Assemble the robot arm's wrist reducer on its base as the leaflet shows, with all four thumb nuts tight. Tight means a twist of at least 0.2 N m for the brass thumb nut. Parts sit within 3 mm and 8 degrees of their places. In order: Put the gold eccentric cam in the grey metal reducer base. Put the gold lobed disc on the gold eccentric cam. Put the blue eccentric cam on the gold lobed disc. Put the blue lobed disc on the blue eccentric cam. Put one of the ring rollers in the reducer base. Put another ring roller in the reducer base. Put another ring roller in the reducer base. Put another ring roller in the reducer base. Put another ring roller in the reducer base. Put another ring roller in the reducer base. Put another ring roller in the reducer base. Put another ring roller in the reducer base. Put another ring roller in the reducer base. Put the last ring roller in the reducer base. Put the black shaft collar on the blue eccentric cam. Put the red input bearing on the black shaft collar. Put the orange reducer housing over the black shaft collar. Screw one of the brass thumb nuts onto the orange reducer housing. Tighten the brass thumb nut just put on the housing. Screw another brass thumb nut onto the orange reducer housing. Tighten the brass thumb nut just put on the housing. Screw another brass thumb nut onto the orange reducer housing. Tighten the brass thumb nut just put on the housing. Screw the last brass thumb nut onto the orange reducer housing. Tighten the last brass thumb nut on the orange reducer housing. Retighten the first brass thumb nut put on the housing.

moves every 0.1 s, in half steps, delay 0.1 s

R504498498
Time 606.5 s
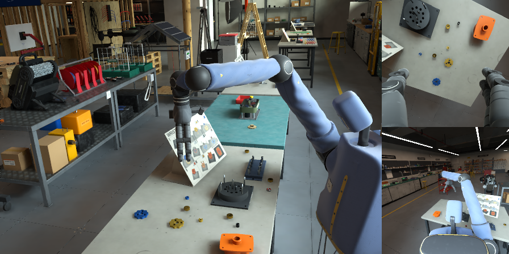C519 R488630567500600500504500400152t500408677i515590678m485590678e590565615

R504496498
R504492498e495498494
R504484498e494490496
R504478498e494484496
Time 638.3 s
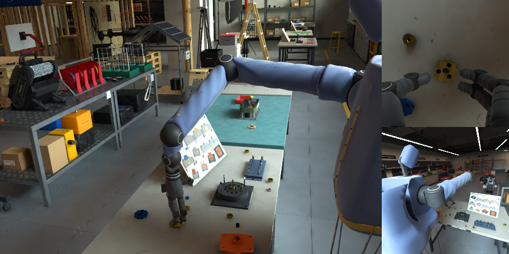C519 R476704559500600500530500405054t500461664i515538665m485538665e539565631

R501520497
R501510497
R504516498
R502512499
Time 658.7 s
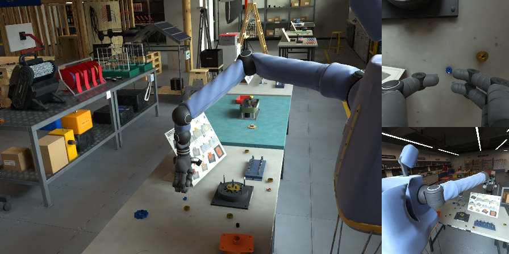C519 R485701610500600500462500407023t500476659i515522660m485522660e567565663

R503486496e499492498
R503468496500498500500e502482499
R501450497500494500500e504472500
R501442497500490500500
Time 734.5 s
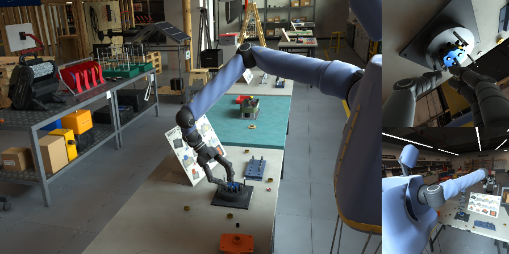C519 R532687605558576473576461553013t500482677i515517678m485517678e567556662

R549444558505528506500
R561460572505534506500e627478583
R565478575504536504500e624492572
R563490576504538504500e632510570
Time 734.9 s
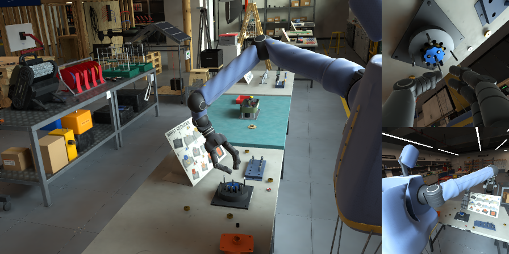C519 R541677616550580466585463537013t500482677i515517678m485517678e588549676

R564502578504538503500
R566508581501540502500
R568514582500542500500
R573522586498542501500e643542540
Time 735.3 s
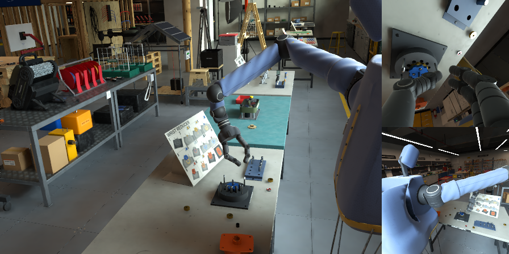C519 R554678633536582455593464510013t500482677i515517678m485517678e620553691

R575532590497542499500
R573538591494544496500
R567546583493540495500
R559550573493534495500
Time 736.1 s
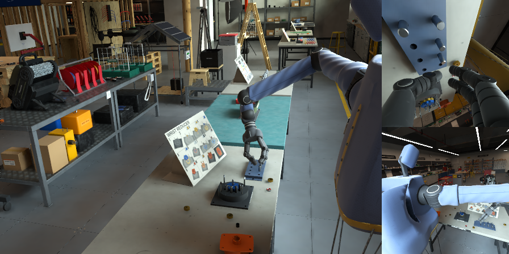C519 R579695664511576436585459466013t500482677i515517678m485517678e664572698

Re499504503
R501494497501500502500
hold
hold
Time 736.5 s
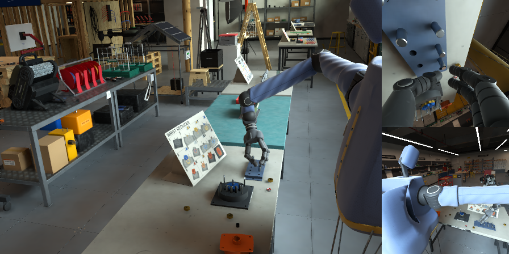C519 R580696665511576436584459465013t500482677i515517678m485517678e665573698

R498502496
R499510498
R501514497501500497500e486516503
R503516496
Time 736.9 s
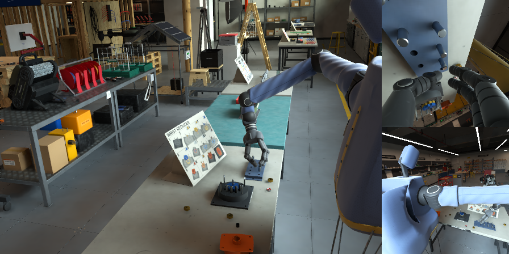C519 R579698665511576436584459465013t500482677i515517678m485517678e664574698

R503514496
R501506497
R501502497e496512502
Re496510502
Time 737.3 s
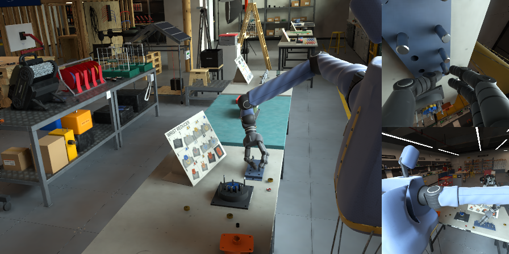C519 R579701665512576436584458465013t500482677i515517678m485517678e663576698

hold
Rt500503500i500497500m500497500
Rt500506500i500495500m500495500
Ri500495500m500495500
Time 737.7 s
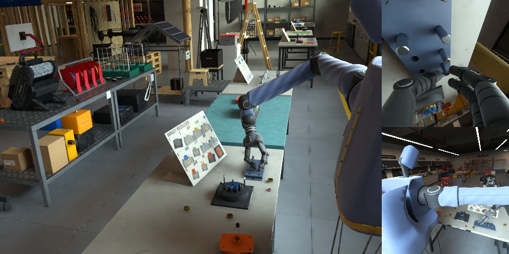C519 R579701665512576436584458465012t500482677i515517678m485517678e663577698

Rt500506500i500494500m500495500
Rt500501500i500499500m500495500
Rt500500499m500495500
Rt500504498i500495498m500499499
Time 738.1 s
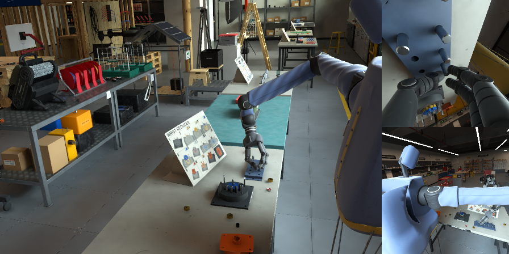C519 R579701665512576436584458465003t500487678i515514679m485511678e663577698

Rt500508497i500493497m500498498
hold
R502492499t500506498
R502486499
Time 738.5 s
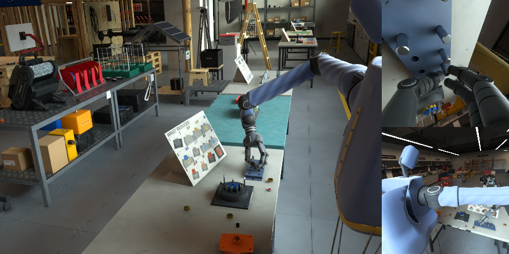C519 R579701665512576436584458465000t500488677i515514679m485508677e663577698

R503478496
R502472495
R501466497
R501462497
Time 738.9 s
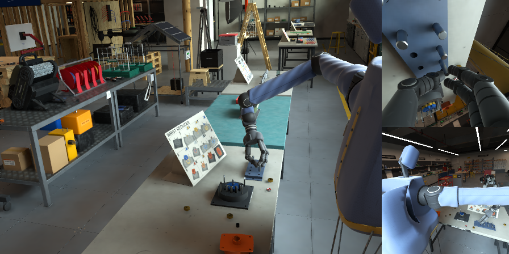C519 R579698665511576436584458465000t500488677i515514679m485507676e665577698

R501462497
R501466497
R501476497
hold
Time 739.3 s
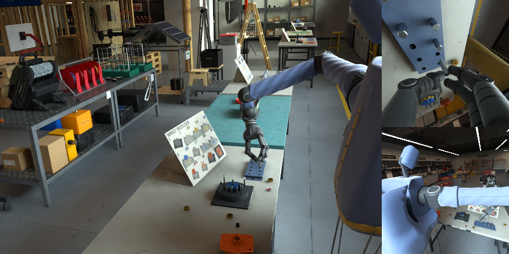C519 R579690665511577437584459465000t500488677i515514679m485507676e668576698

hold
hold
R498478492
R489460483500498500500
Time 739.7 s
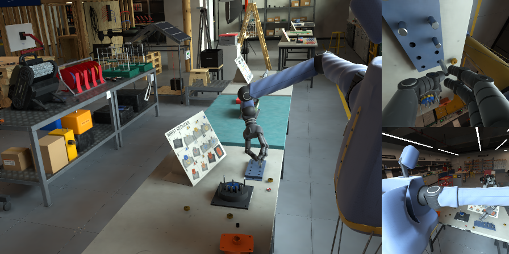C519 R579689665511576437584458465000t500488677i515514679m485507676e668575698

R470452463500496500500
R451454444500494500500e454478503
R436462427498492501500e437476503
R426472416499492503500e426478499
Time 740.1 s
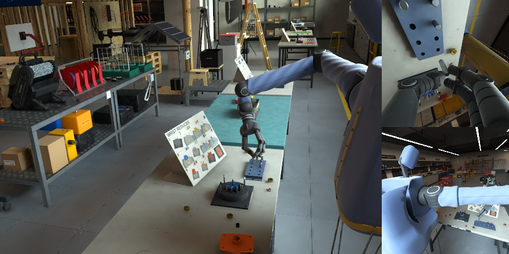C519 R575682660512576437585459467000t500488677i515514679m485507676e664573698

R424484413499492503500
R424490411498492501500
R424498411498492501500
R424504411499492503500e399496482
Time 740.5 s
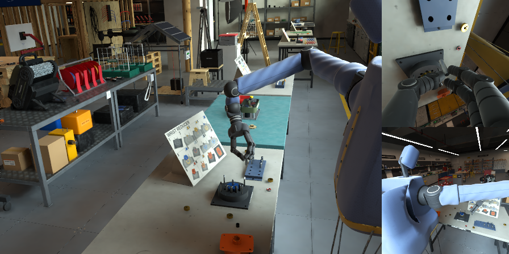C519 R557677640517576437587459473000t500488677i515514679m485507676e646569698

R424508413499492503500e397494478
R424512413499492503500
R432518423499494503500
R441524431499494503500
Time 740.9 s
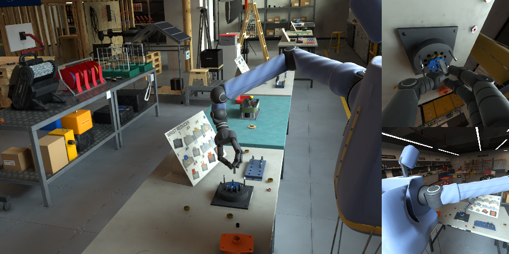C519 R540679622521576439589459480000t500488677i515514679m485507676e624567693

R459524454
R476524470499498503500
R490516485
hold
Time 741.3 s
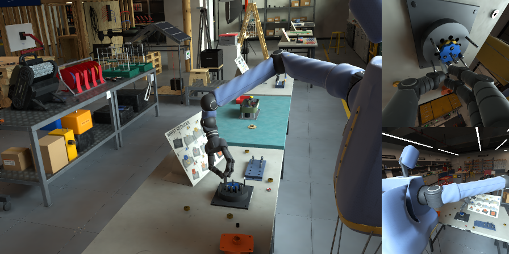C519 R530684612523576439590459483000t500488677i515514679m485507676e610571689

hold
hold
R502500499
R501504502503502501500
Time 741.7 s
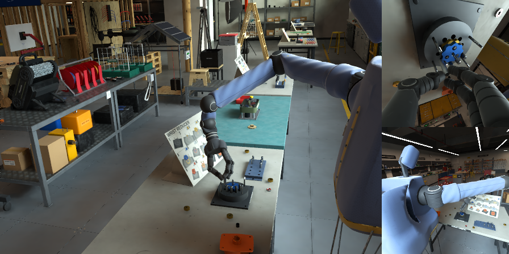C519 R530686611522576439590460483000t500488677i515514679m485507676e609571689

R501508502
R502510499
R502512499
R501514497
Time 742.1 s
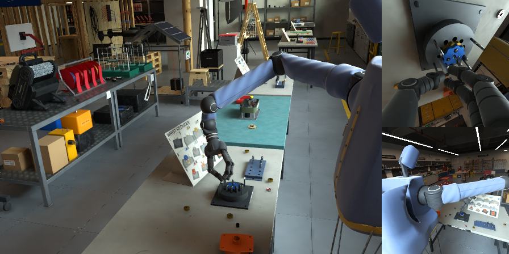C519 R529688611522577439590460482000t500488677i515514679m485507676e609572689

R503512496
R504510498
R503504496
R504502494
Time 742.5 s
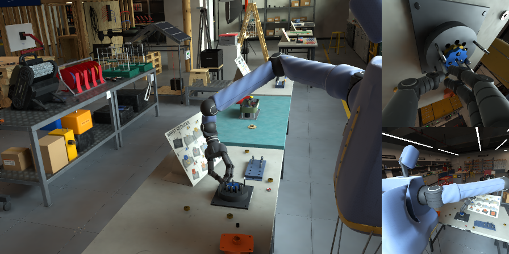C519 R530691612522576439590460482000t500488677i515514679m485507676e609574689

R504500494
R502502495t500504498i500492497e494500496
R501502497e492498493
R499502498
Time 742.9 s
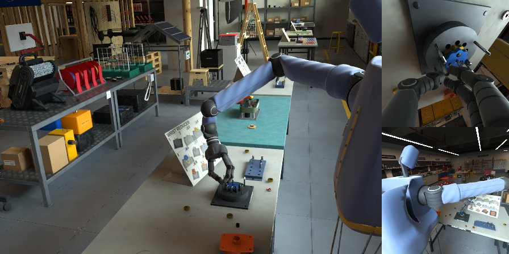C519 R530692611522577439590460482000t500488677i515514679m485507676e609574689

R500502500500500500500
hold
hold
hold
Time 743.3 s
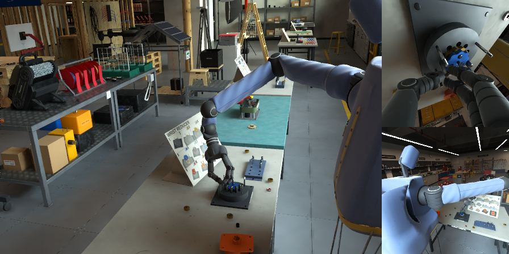C519 R530693611522576439590460482000t500488677i515514679m485507676e608574689

R501498497t500510496i500487495m500496498
R501500497t500511496i500488495m500494498
Rt500503499i500496499m500499500
R503500496t500498500i500501500m500503501
Rt500497500i500502500m500506501
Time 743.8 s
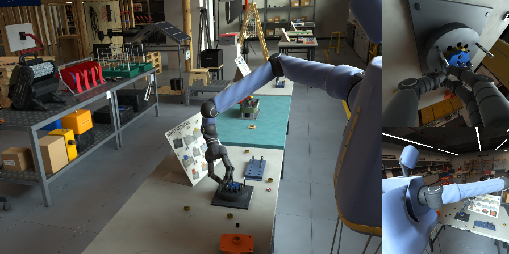C519 R530693611522576439590460482000t500489677i515514679m485504675e608574689

Rt500496500i500504500m500506501
Rt500496500i500505500m500506501
Ri500506500m500504500
R503498496i500507501
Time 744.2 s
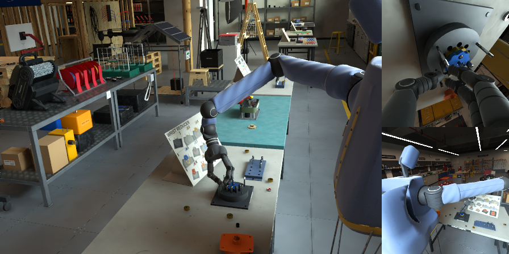C519 R530694611522576439590460482006t500484677i515515678m485510677e608574689

Ri500507501
Ri500507501
hold
R504492496i500508502
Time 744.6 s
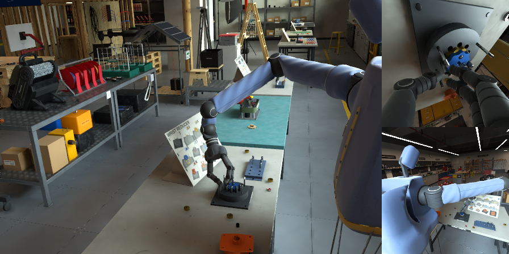C519 R529694611522576439590460482010t500483677i515517677m485513676e608574689

R504486496
R504478496i500508503
R505470497
R507460505i500506502
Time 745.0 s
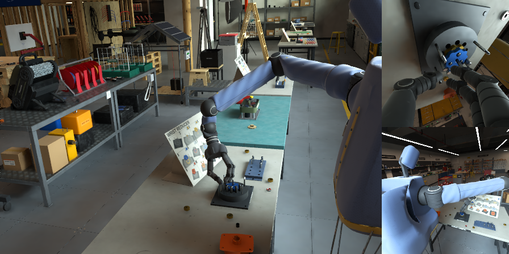C519 R530691611522576439590460482012t500483677i515521679m485513676e608573689

R514454518500502500500
R526450543500504500500t500499500i500497500m500502501
R541448567500506500500i500493498m500503501e562474516
R553458587501506497500i500493498m500503501
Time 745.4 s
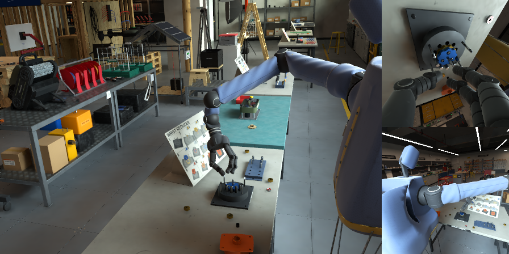C519 R534681618520577439590461480014t500482677i515524680m485513677e616570691

R560468600501506497500m500503501
R562480605501508497500
R562488605501508497500i500498500e570496514
R564496609501506497500i500499500e562498511
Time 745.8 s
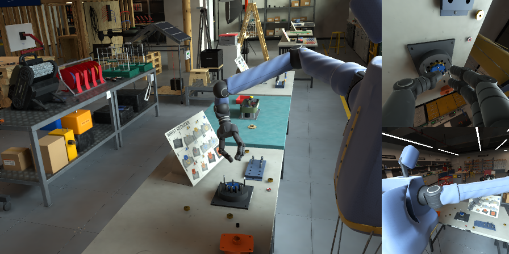C519 R546676640517577438588460475013t500482677i515518678m485516678e634567696

R562502605501506497500e551502508
R563510607501508497500e548506507
R563518607501508497500e538508505
R560530604502506499500e524510503
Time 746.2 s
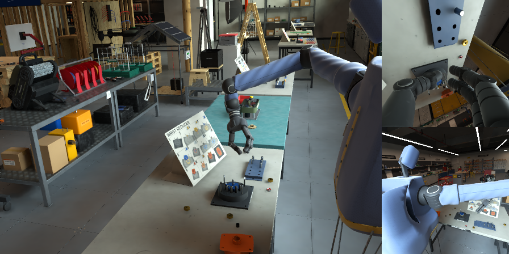C519 R560677664513576437586460469013t500482677i515517678m485517678e649567698

R556540597502506499500
R549554583501504497500
R541564567503504496500
R525560541
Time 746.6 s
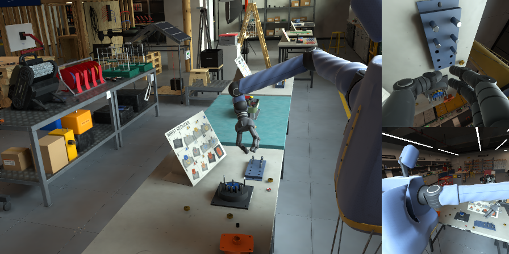C519 R571687683511576436584459466013t500482677i515517678m485517678e654570698

R514550518
R504528504
hold
hold
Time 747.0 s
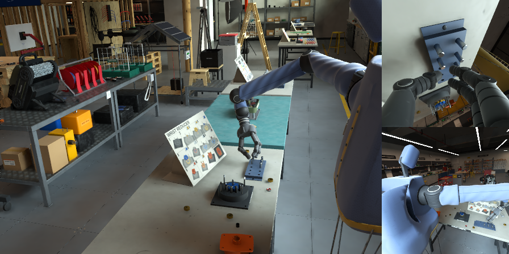C519 R574696688511576436584458465013t500482677i515517678m485517678e651573698

hold
R498504496
R498512496
R498516496498500501500
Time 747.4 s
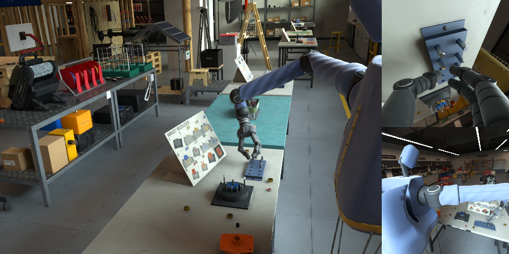C519 R573697688511577437584459465013t500482677i515517678m485517678e651574698

R499516498
R502512499
R504508498
hold
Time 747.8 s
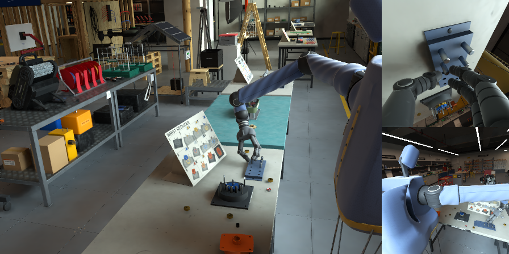C519 R573701688511576436584458465013t500482677i515517678m485517678e649575698

hold
Rt500505500i500495500m500496500
Rt500506500
Rt500506500i500494500m500495500
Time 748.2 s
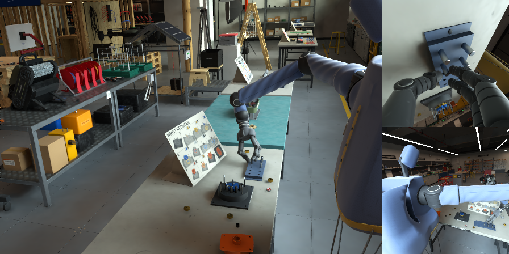C519 R573701688511576436584459465011t500482677i515517678m485516678e649575698

Ri500498500m500495500
Rt500500499i500499499m500495500
Rm500495500
Rt500504498i500496498m500500499
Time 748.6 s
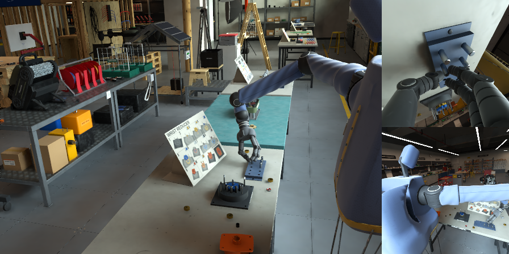C519 R573701688511576436584459465003t500486677i515514679m485510678e649575698

Rt500508498i500494499m500499499
Ri500494499
R501490497i500494498e489494501
R500484496t500505498i500492497e492492502
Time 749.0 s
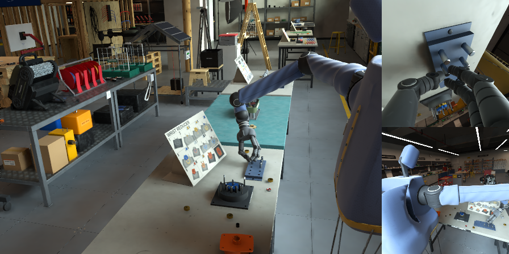C519 R573701688511576436584459465000t500489677i515515679m485508677e649575698

R502476495t500504498e496494502
R503470496i500493497e496492502
R502464499e496492500
R501462497e496490500
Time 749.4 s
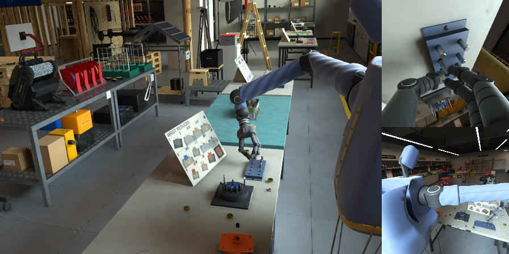C519 R573696688510576436584459465000t500488677i515514679m485508677e651573698

R501464497
R500466496
R503478496
hold
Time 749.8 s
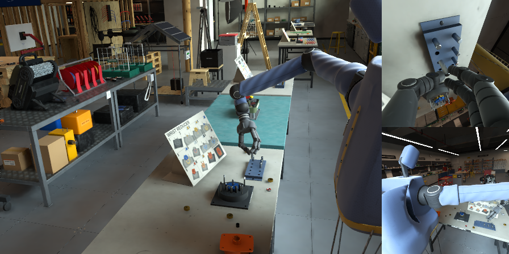C519 R573690688510576436584459465000t500488677i515514679m485508677e653571698

hold
hold
R497476490
R492456479502502499500
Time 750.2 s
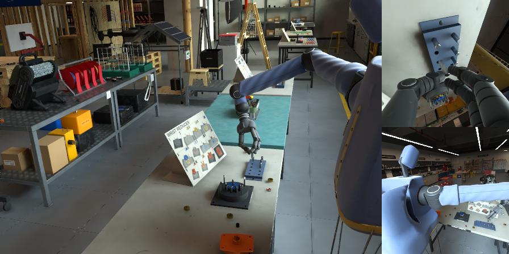C519 R573689688511576436584459465000t500488677i515514679m485508677e653571698

R478442457502504499500
R467440436500506500500
R456442417500508500500
R447448404498508501500e500492500
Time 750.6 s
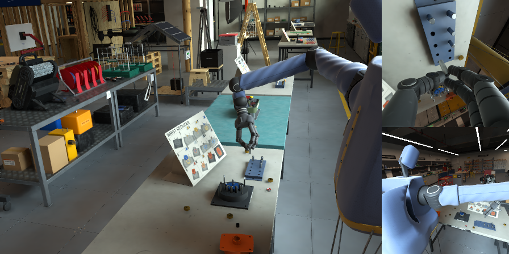C519 R567678678509577437583459461000t500488677i515514679m485508677e657569698

R444458398498510501500e493490499
R443466397498510501500
R442476395498510501500
R441484393498512501500
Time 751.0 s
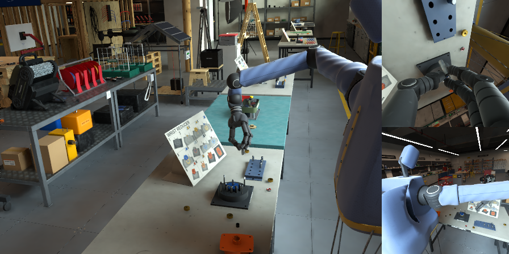C519 R556670659505577436580459457000t500488677i515514679m485508677e657568698

R441492393498512501500
R441500393496512502500e462508497
R441516393496512502500e457506499
R445532400496512502500e451514496
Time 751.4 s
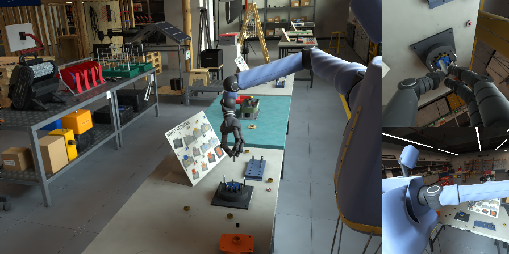C519 R541669634500577436576458450000t500488677i515514679m485508677e649569698

R454550418497510504500
R466562437497508504500
R481560463
R494550483
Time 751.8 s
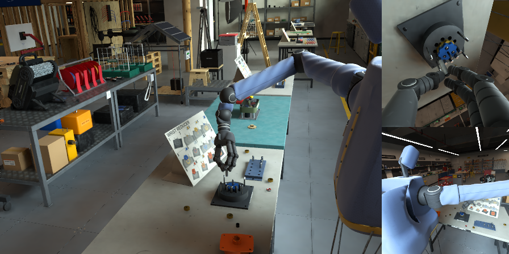C519 R532679619497576435573458447000t500488677i515514679m485508677e638572697

R499528494
R501508497
hold
hold
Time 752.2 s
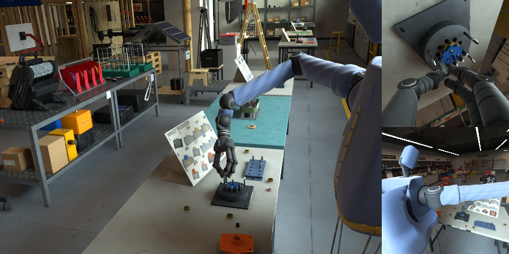C519 R531686617496575434573458447000t500488677i515514679m485508677e636575697

R502502499
R503506501499502498500
R503510501
R502510499502500499500
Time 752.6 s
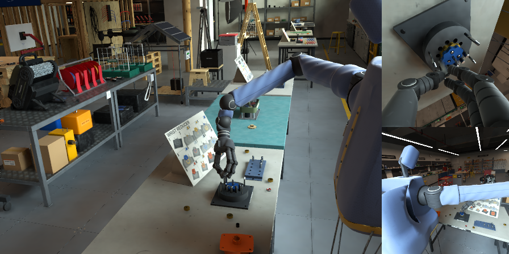C519 R531687618495575434573457446000t500488677i515514679m485508677e636576697

R501512497
R501514497
R503512496
R503508496
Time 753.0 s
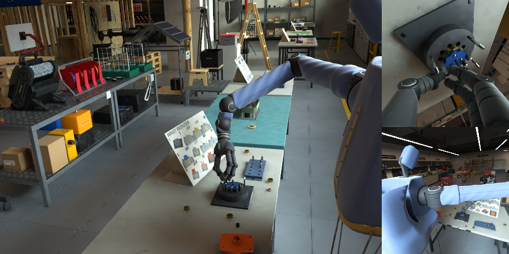C519 R531690618496576435573457446000t500488677i515514679m485508677e635577696

R503506496
R502502495
R501500493
R500500496
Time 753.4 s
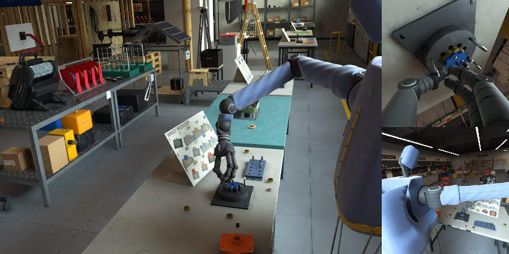C519 R532692617496576435573457446000t500488677i515514679m485508677e634578696

R501504497e494498501
R502504499
hold
hold
